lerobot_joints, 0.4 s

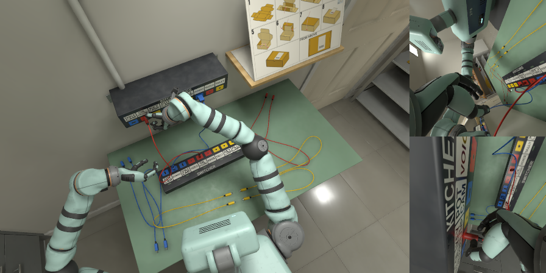R joints 127 39 -61 57 -102 90 -25, 683 46 1151, 58 80 -18, -19 -8 -98, 13, tips 14 21 90, 14 58 92, 5 36 62. L joints 107 77 -52 98 -51 73 47, 532 99 1118, 56 -66 -50, 77 64 0, 23, tips 12 -21 105, 18 -57 105, 3 -57 105. Torso joints 106. Base. Camera 207 14 1806, 43 -18 -88, -44 -90 -3
{"right_j1.pos": 127.2, "right_j2.pos": 38.8, "right_j3.pos": -60.5, "right_j4.pos": 56.9, "right_j5.pos": -101.8, "right_j6.pos": 89.5, "right_j7.pos": -24.9, "right_grip.pos": 16, "right_thumb_x.pos": 14.0, "right_thumb_y.pos": 21.5, "right_thumb_z.pos": 90.4, "right_index_x.pos": 14.1, "right_index_y.pos": 57.6, "right_index_z.pos": 91.6, "right_middle_x.pos": 5.3, "right_middle_y.pos": 36.4, "right_middle_z.pos": 62.1, "left_j1.pos": 106.7, "left_j2.pos": 77.4, "left_j3.pos": -52.0, "left_j4.pos": 97.7, "left_j5.pos": -50.6, "left_j6.pos": 73.0, "left_j7.pos": 46.7, "left_grip.pos": 29, "left_thumb_x.pos": 12.4, "left_thumb_y.pos": -21.3, "left_thumb_z.pos": 104.9, "left_index_x.pos": 18.1, "left_index_y.pos": -56.9, "left_index_z.pos": 105.5, "left_middle_x.pos": 3.2, "left_middle_y.pos": -57.2, "left_middle_z.pos": 105.4, "t1.pos": 106.3, "forward.pos": 0.0, "left.pos": 0.0, "turn_left.pos": 0.0}

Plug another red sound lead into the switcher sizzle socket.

{"right_j1.pos": 124.8, "right_j2.pos": 48.4, "right_j3.pos": -57.8, "right_j4.pos": 78.4, "right_j5.pos": -102.3, "right_j6.pos": 89.1, "right_j7.pos": -12.4, "right_grip.pos": 16, "right_thumb_x.pos": 13.3, "right_thumb_y.pos": 21.6, "right_thumb_z.pos": 89.9, "right_index_x.pos": 14.0, "right_index_y.pos": 57.5, "right_index_z.pos": 91.6, "right_middle_x.pos": 5.3, "right_middle_y.pos": 36.3, "right_middle_z.pos": 61.9, "left_j1.pos": 106.6, "left_j2.pos": 77.5, "left_j3.pos": -52.0, "left_j4.pos": 97.6, "left_j5.pos": -50.5, "left_j6.pos": 73.0, "left_j7.pos": 46.6, "left_grip.pos": 28, "left_thumb_x.pos": 12.6, "left_thumb_y.pos": -21.4, "left_thumb_z.pos": 104.9, "left_index_x.pos": 18.1, "left_index_y.pos": -56.9, "left_index_z.pos": 105.4, "left_middle_x.pos": 3.4, "left_middle_y.pos": -57.6, "left_middle_z.pos": 104.7, "t1.pos": 106.3, "forward.pos": 0.1, "left.pos": 0.1, "turn_left.pos": 0.0}
